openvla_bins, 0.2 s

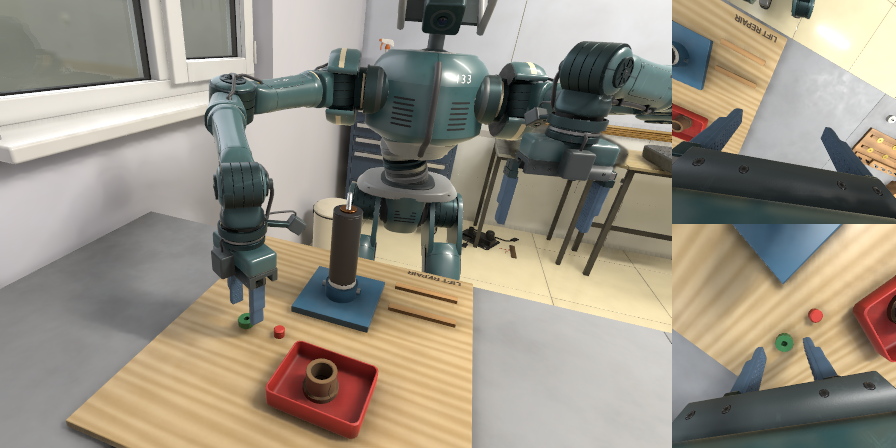R -145 132 609, -7 89 46, 67 38 -64, 52. L 309 -8 563, -7 89 45, 99 10 -5, 110. Base. Camera 456, 7 -89 -45

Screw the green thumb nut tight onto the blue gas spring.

128 129 129 129 127 127 121 128 128 128 128 128 128 255 128 128 128
